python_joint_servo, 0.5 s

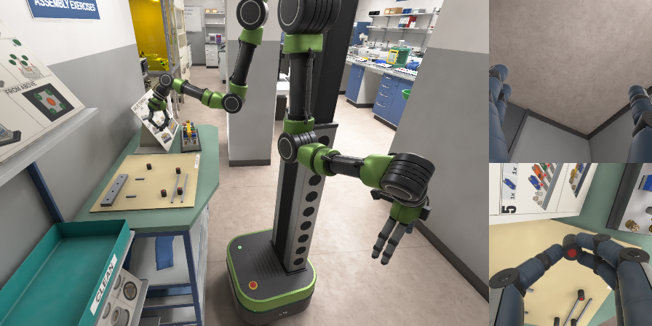R joints 28 7 102 26 -77 141, 521 -403 168, 1 0 -100, -98 -21 -1, 12, tips 0 -16 144, 12 14 146, -12 14 146. L joints 100 0 110 -44 -108 -94, -59 576 169, -4 6 -100, -95 -33 2, 126, tips 0 75 145, 12 -74 147, -12 -74 147. Torso joints 793. Base. Camera 447 871 649, -26 -82 -51, -96 29 2
right.servo_j([0.494, 0.117, 1.779, 0.450, -1.337, 2.461])
right.gripper.move(0.012)
right.move_thumb(0.000, -0.016, 0.144)
right.move_index(0.012, 0.014, 0.146)
right.move_middle(-0.012, 0.014, 0.146)
left.servo_j([1.744, -0.006, 1.922, -0.763, -1.879, -1.643])
left.gripper.move(0.126)
left.move_thumb(0.000, 0.075, 0.145)
left.move_index(0.012, -0.074, 0.147)
left.move_middle(-0.012, -0.074, 0.147)
torso.move(0.793)
base.move(0.000, 0.000, 0.000)

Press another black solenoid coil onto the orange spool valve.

right.servo_j([0.836, 0.066, 1.816, 0.599, -1.497, 2.167])
right.gripper.move(0.000)
right.move_thumb(0.000, -0.005, 0.141)
right.move_index(0.012, 0.004, 0.143)
right.move_middle(-0.012, 0.005, 0.142)
